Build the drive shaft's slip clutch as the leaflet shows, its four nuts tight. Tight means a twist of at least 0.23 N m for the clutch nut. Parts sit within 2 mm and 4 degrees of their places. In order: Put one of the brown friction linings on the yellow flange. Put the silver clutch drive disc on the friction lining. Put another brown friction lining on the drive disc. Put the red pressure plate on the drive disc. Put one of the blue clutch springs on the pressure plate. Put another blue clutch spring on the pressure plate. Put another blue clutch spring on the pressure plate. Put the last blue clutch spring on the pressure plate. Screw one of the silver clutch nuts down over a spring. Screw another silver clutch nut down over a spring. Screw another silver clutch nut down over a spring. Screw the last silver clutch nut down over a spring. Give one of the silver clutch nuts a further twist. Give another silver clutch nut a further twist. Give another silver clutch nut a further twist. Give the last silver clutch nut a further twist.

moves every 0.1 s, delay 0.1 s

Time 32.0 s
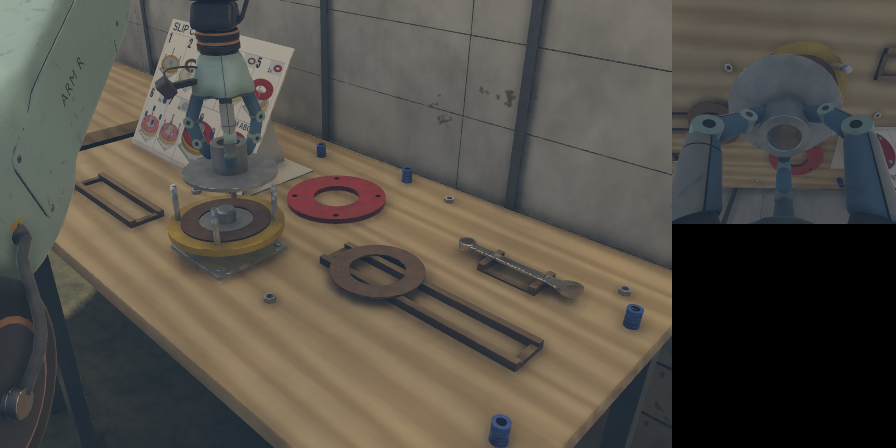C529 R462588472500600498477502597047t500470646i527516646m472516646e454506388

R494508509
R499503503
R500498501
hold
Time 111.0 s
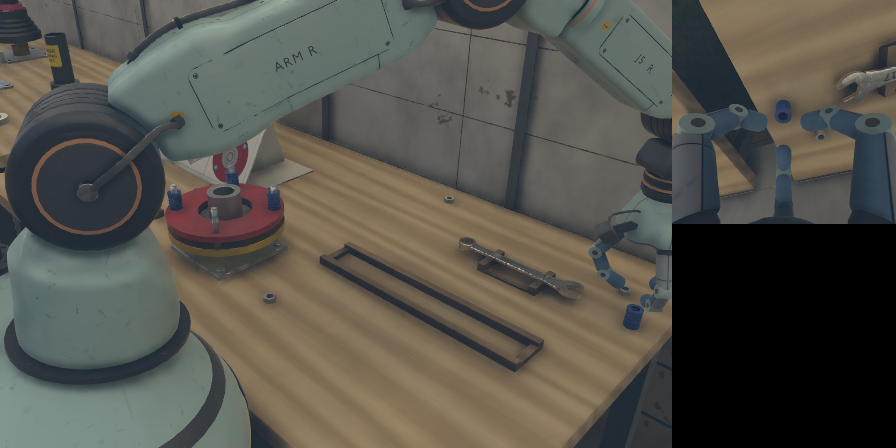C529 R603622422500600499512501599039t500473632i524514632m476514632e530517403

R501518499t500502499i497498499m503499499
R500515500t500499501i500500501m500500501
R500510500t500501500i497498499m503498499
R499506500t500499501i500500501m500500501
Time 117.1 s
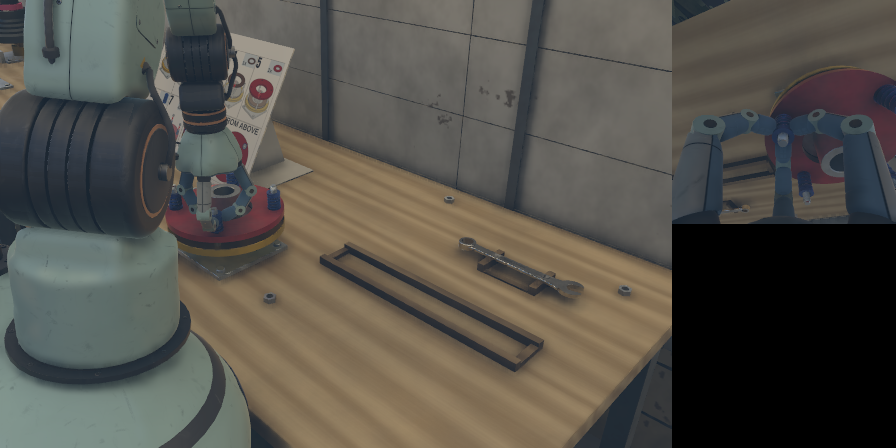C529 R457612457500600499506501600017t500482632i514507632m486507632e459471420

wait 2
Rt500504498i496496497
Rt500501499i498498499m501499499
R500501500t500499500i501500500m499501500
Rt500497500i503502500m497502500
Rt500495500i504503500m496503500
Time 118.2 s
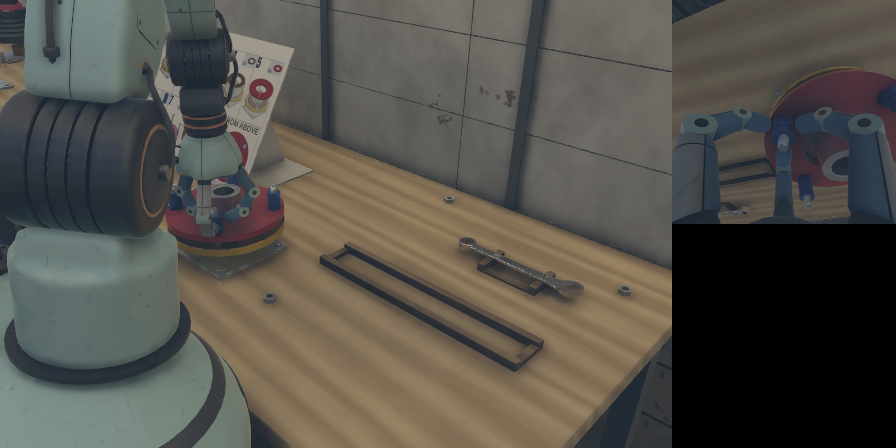C529 R457613457500600499506501600030t500476632i520511632m480511632e459471422

R500489500
R502480502501499500500t500498500i502502500m498501500
R513475509504495498500
R526475516508491497500
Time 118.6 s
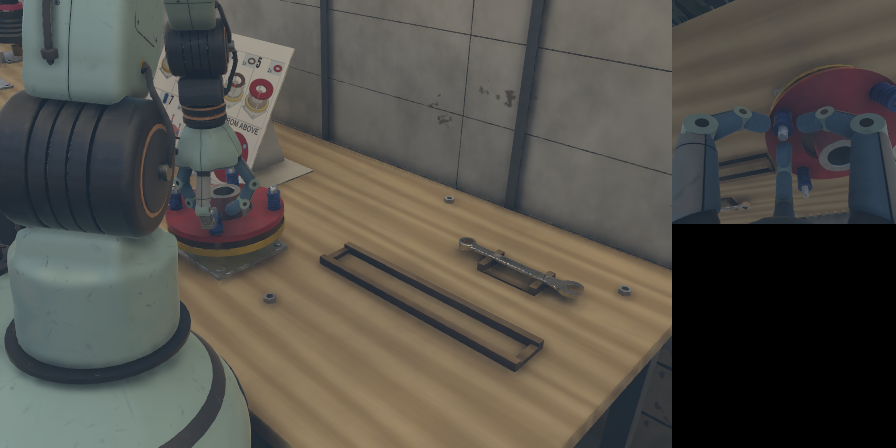C529 R457608458500600500506500600032t500476632i521512632m480512633e459469417

R540481525512487495500
R550487531514484492500
R556491535513483491500
R557494536511482490500
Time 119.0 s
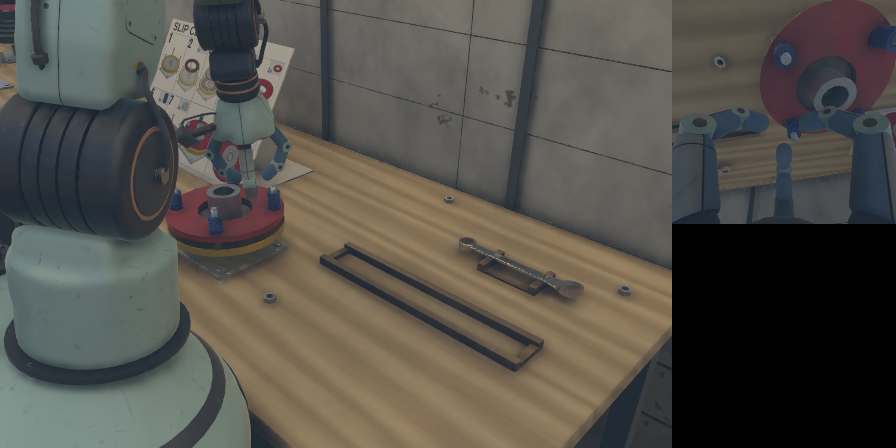C529 R474600468506598516486485598036t500474632i522513632m478513633e462466410

R557496536509483489500
R557497536507483488500
R557499536504483488500
R558502537501483488500
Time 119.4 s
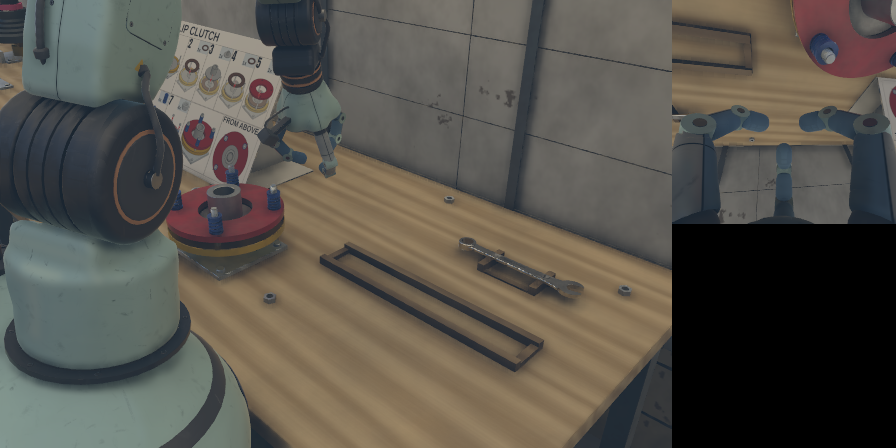C529 R499597483515594531459477588036t500474632i522513632m478513633e470470414

R559506537498484489500
R557511536496484492500
R555518536493484495500
R553524535490484497500
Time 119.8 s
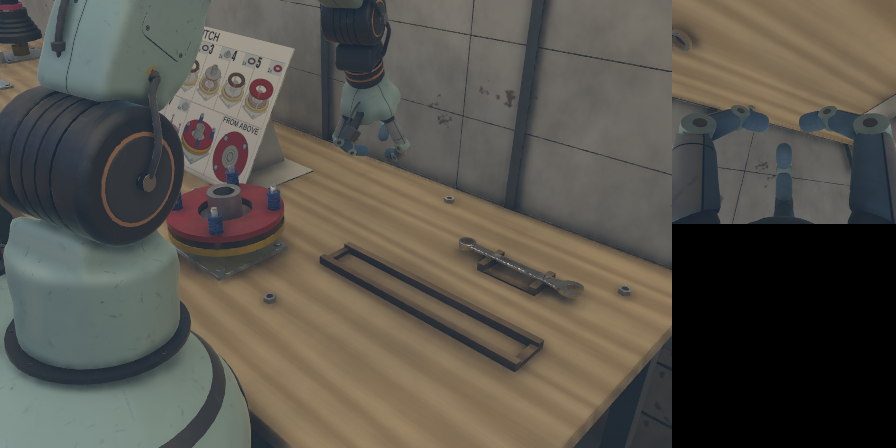C529 R524599498519592533435487575036t500474632i522513632m478513633e481480425

R551530534487485500500
R548533533485486503500
R539533527486488504500
R532531521489490503500
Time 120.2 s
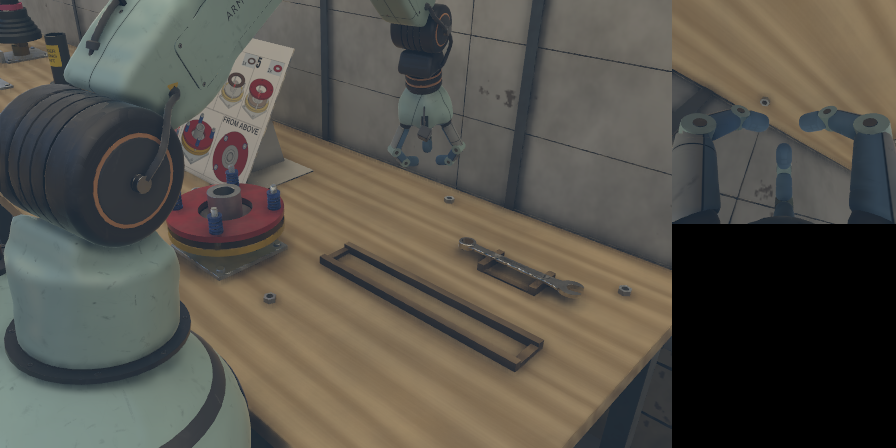C529 R547611512512598518419499559036t500474632i522513632m478513633e496505440

R523527516493492502500
R513524509496495501500
R507518505498498501500
hold
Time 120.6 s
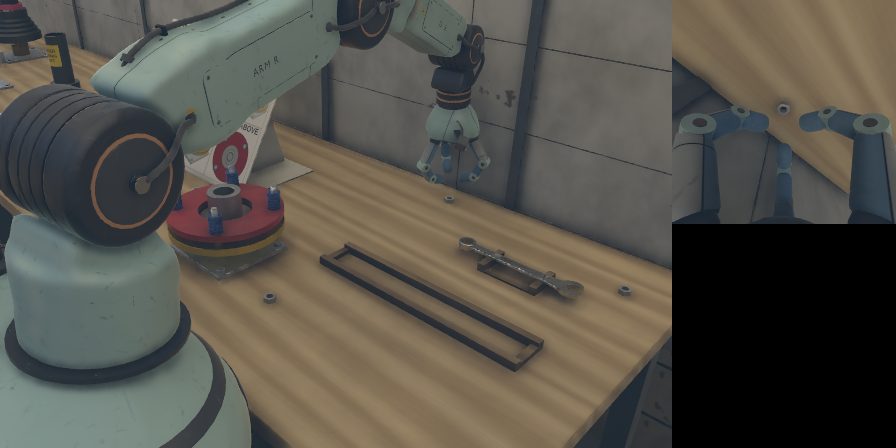C529 R557623518505600506413502549036t500474632i522513632m478513633e503533448

hold
hold
hold
hold
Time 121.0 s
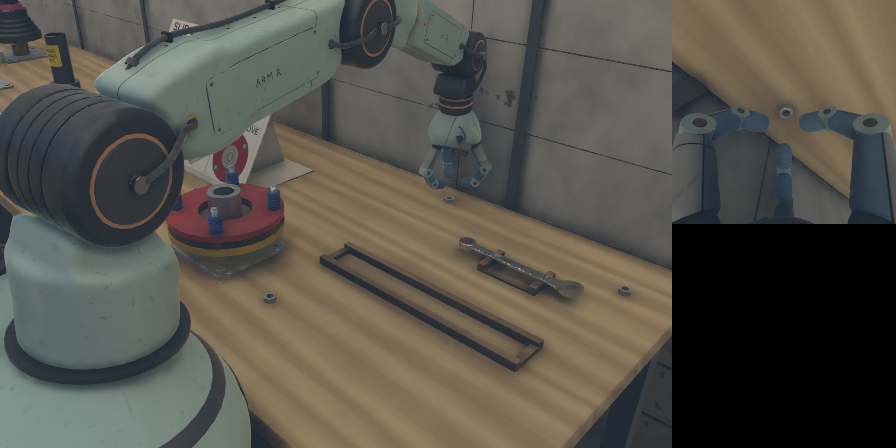C529 R558625518505600506413501549036t500474632i522513632m478513633e504537449

hold
R500500501
hold
hold
hold
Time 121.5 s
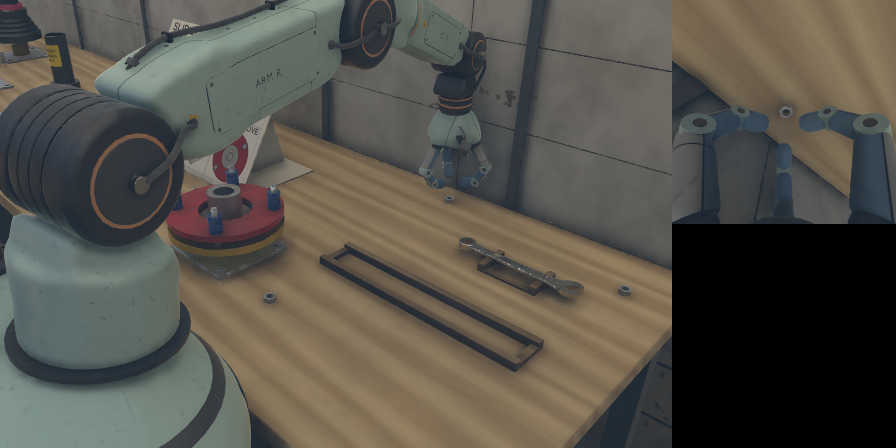C529 R558625518505600506413501549036t500474632i522513632m478513633e504538449

R500507500t500502500i499499500m501499499
R500515500t500504499i496497498m504497498
R500519500500501500500t500502500i499499500m502499500
R500519500t500503499i496498498m504498498
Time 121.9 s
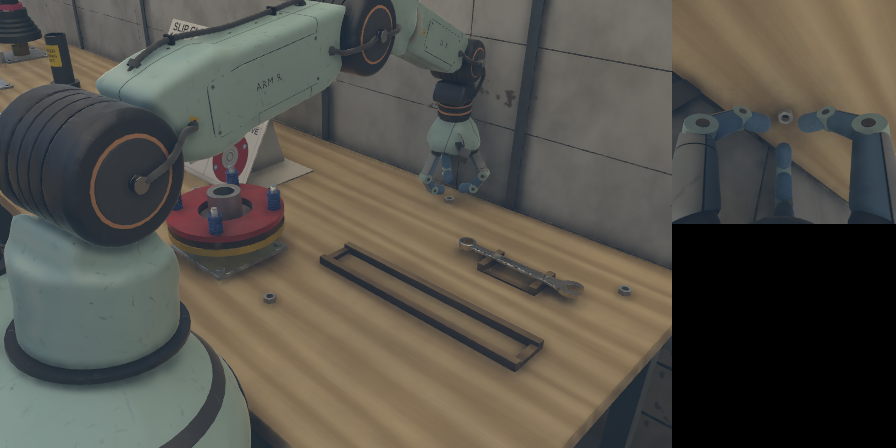C529 R558629518505600506413501549031t500477632i520512631m480511631e504540449

R500515500t500498501i501501501m499501501
R500510499t500501499i497499499m503499499
R500504500t500499501i501501501m499501501
Rt500502499i498498499m502499499
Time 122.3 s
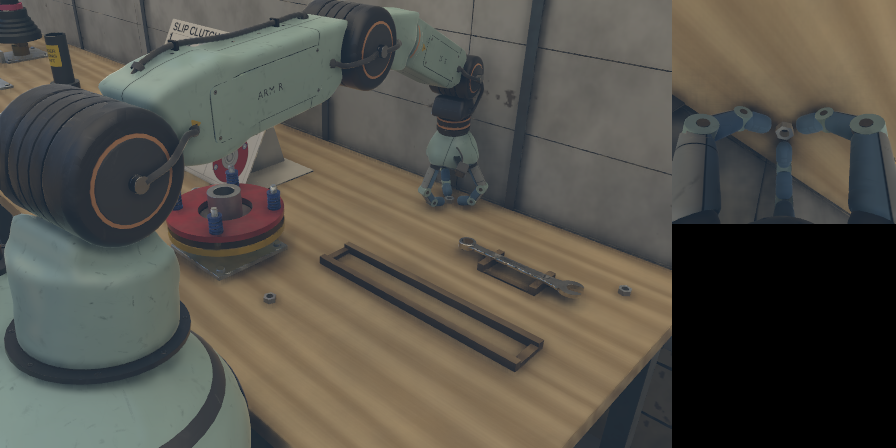C529 R558635518505600506413501549028t500477631i519511631m481511631e504544450

Rt500500501i501500502m499500501
Rt500505501i498499502m503498501
Ri498499502
Rt500504500i497498501m504498500
R501502500t500504500i497498501m504498500
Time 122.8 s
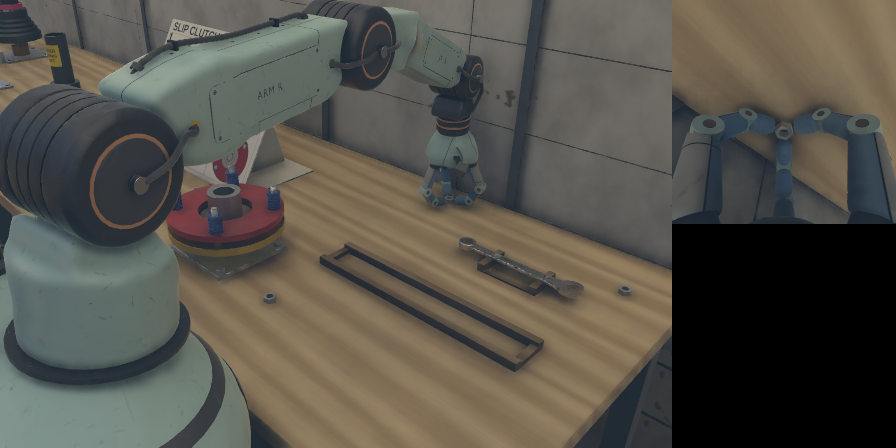C529 R558635518505600506413501549022t500481633i517510632m484509632e504544450

Rt500504500i497498501m504498500
Rt500504500i497498501m504498500
Rt500499500i499500501m502499500
Rt500501499i498499499m503498498
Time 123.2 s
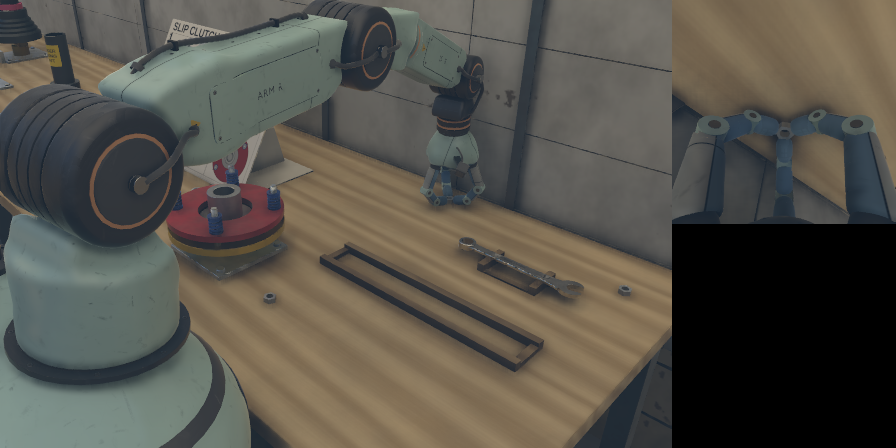C529 R558635518505600506413501549015t500485633i514508632m487508633e504544450

Rt500504497i495497496m506496495
Rt500506496i492496495m508495494
Ri493496496
hold
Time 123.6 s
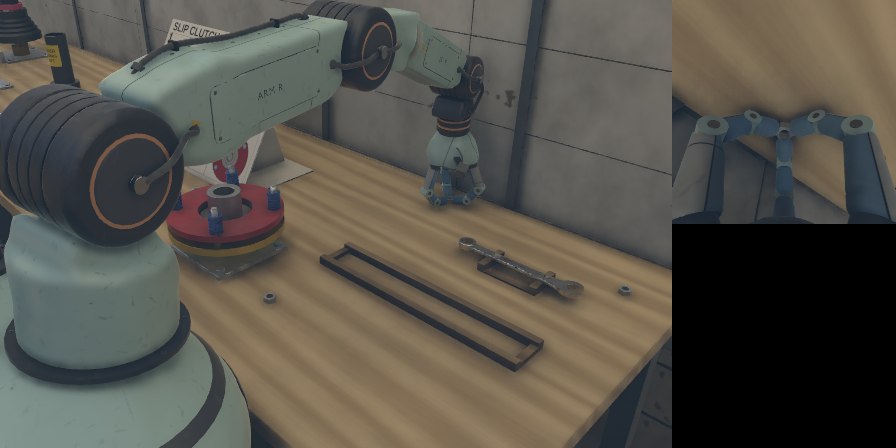C529 R558635518505600506413501549013t500486631i514508631m488507631e504545450

Rm506496496
hold
hold
R499491500
R498479499501498499500
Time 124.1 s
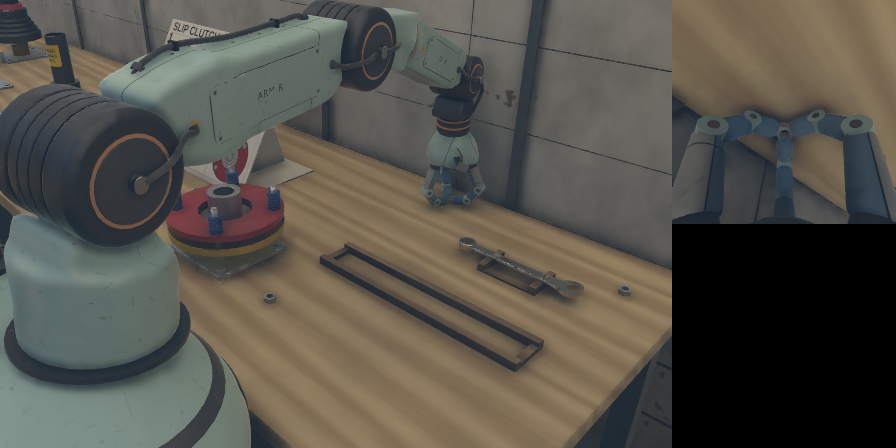C529 R558635518505600506413501550013t500486631i514507631m489507631e504545450

R491466495504494497500
R483459490506490495500
R475452485509485491500
R467449481511482489500
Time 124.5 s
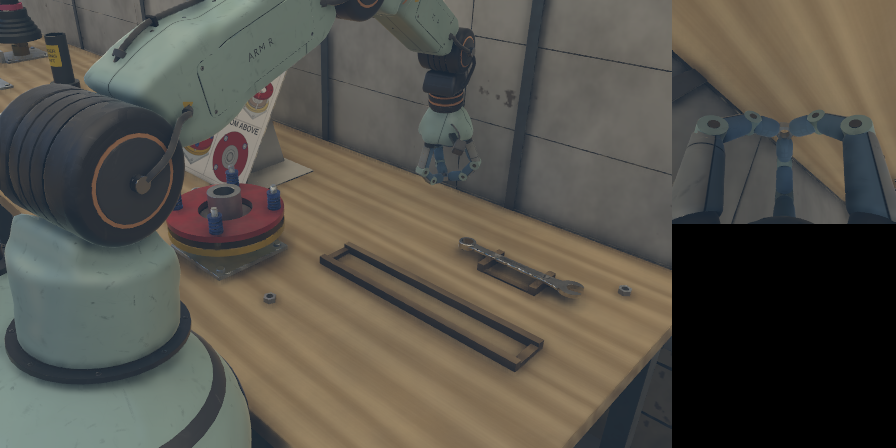C529 R553619516510598514408504539013t500486631i514507631m489507631e501523446

R461450477510479488500
R458452475508476487500
R454462473504474487500
R449470470500472487500
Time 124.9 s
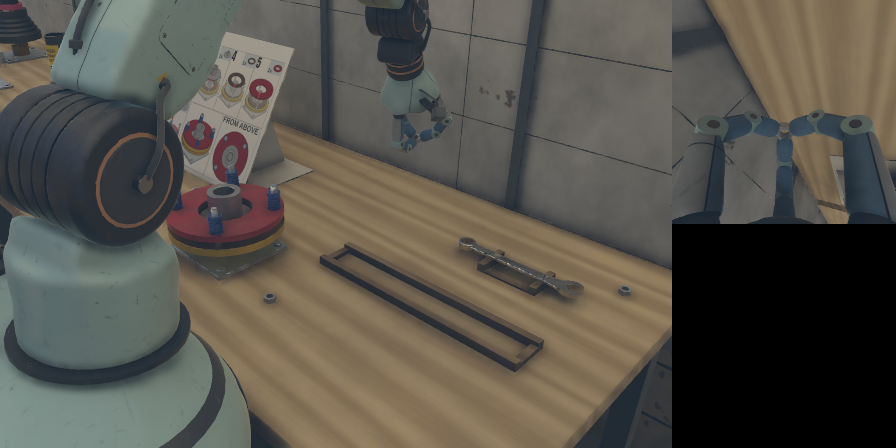C529 R536597507522592533402520508013t500486631i514507631m489507631e488489432

R446482469496470489500
R444493468492468491500
R442500468487467493500
R442504469484467496500i492496495m505495496
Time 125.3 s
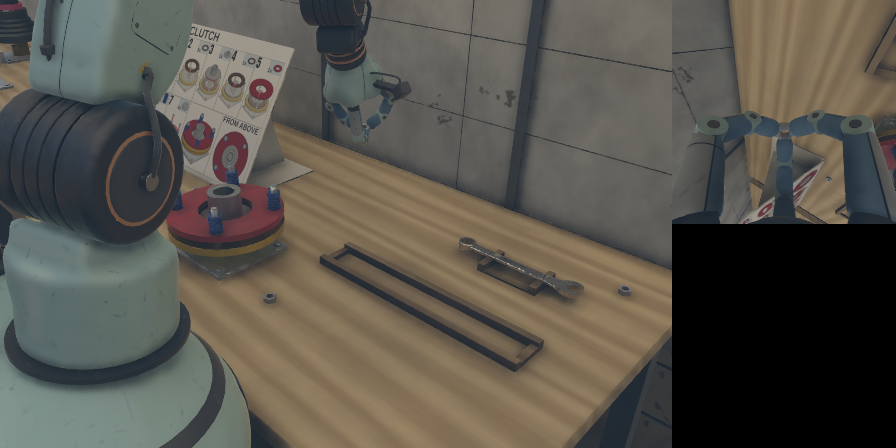C529 R512590494520591537414534463013t500486631i514507631m489507631e474473418

R445508470480467499500
R448510472477469502500
R455512477478473504500
R462515481480477505500
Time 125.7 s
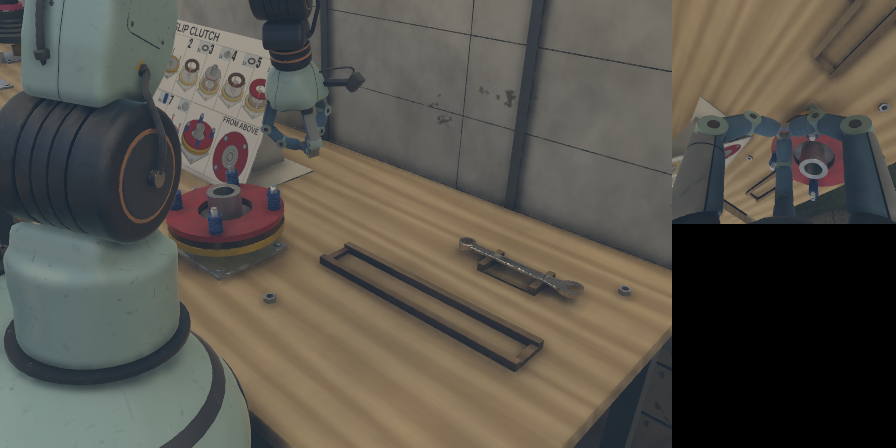C529 R488593482508598516443518420013t500486631i513507631m488507631e467469414

R475518487485485505500
R486518493491491504500
R495513497
hold
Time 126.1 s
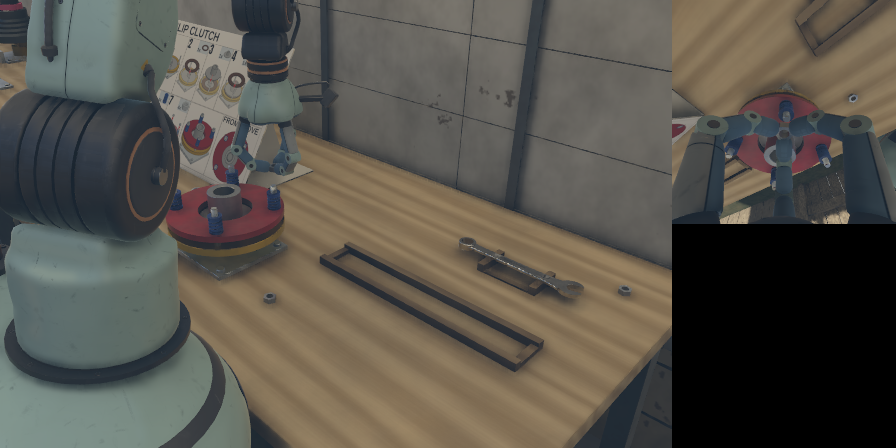C529 R478600477500600499460500408013t500486631i513507631m488507631e466472421

hold
hold
R499507499
R498513498
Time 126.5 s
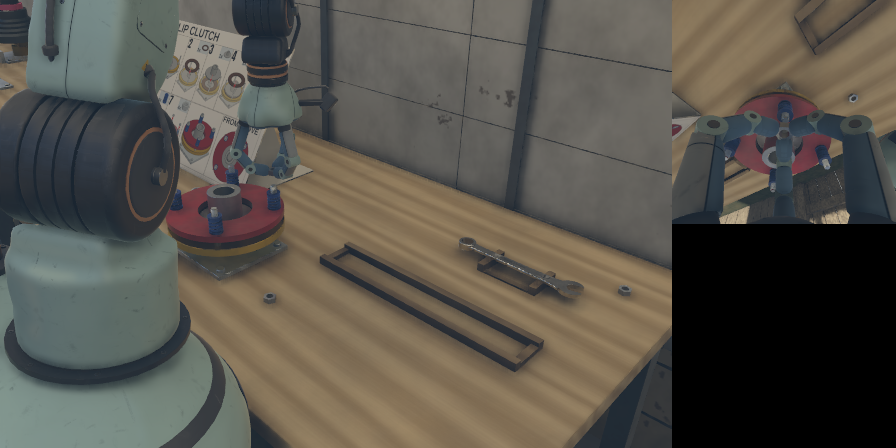C529 R478601477500600499460500408013t500486631i513507631m488507631e466473422

R499512499
R500508500
R500507500
R500506499
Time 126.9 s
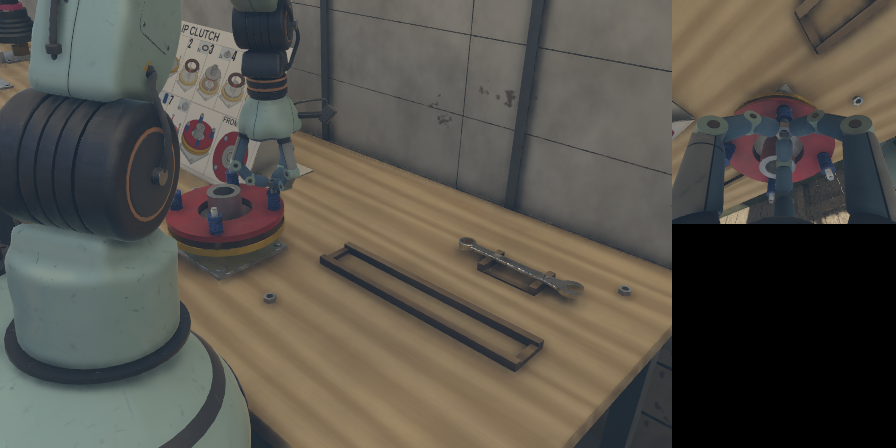C529 R477606477500600499460499408013t500486631i513507631m488507631e467475425

R500504500
hold
hold
hold
R500500500500525500500t500506497i491495493m506495495
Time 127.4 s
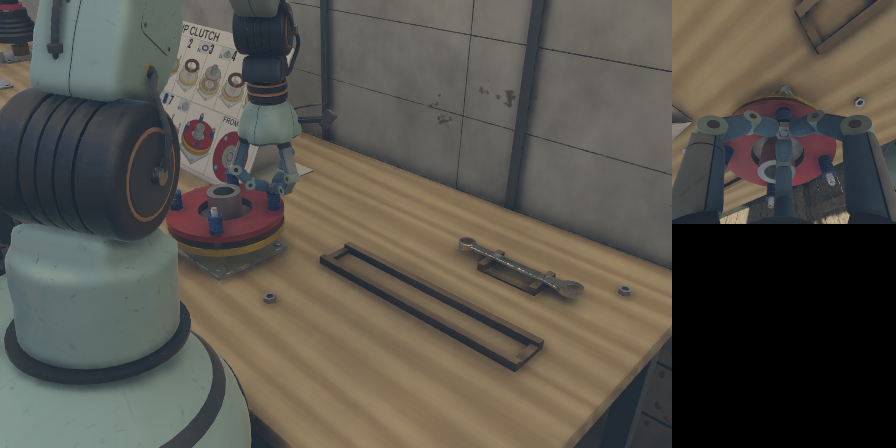C529 R477608476500600499460499408013t500485632i513507631m488507631e467475426

R500500500500549499500m507494495
R500500500500558499500
R500500500500560500500
R500500500500560500500
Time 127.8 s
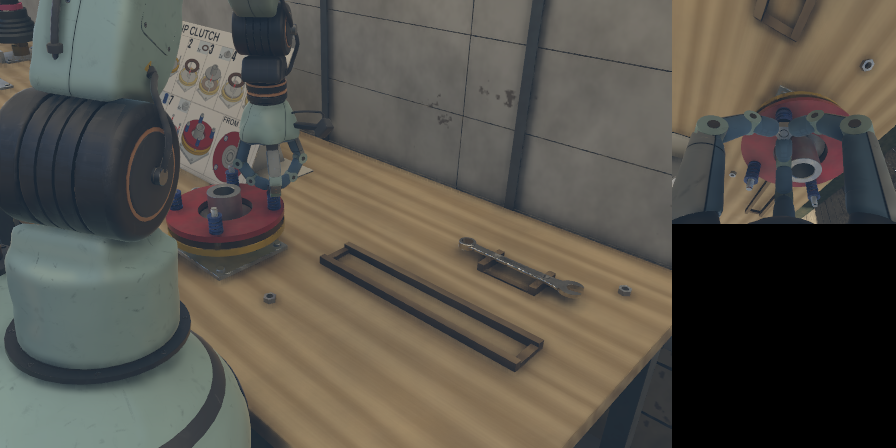C529 R477608477501600499416500445012t500485632i513506631m489506631e467475426

R500500500500559500500
R500500499500559500500
R500500499500559500500
R500500499500560500500
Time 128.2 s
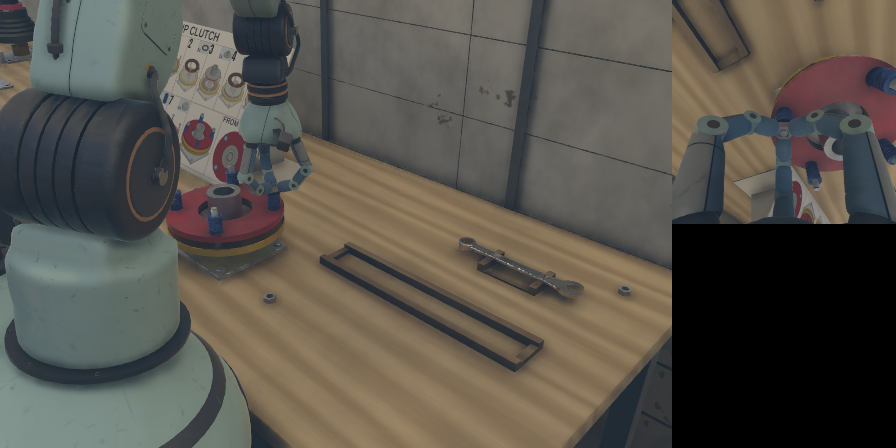C529 R478608477500600500405500531012t500485632i513506631m488506631e467476426

R499500499499559500500
R499500499499559500500
R499500499500560499500
R499500499500559499500
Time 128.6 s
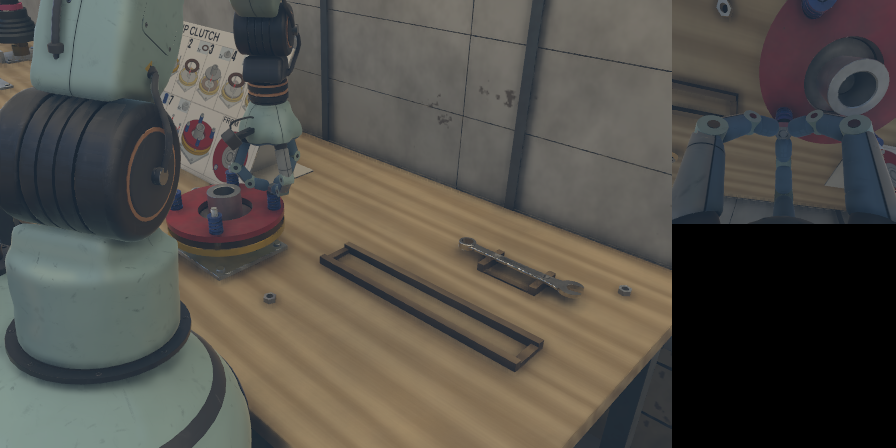C529 R478608477500600499465501594012t500485632i513506630m488506631e467476426

R499500499500560500500
R499500499500560500500
R499500500500559500500
R499500500500560499500
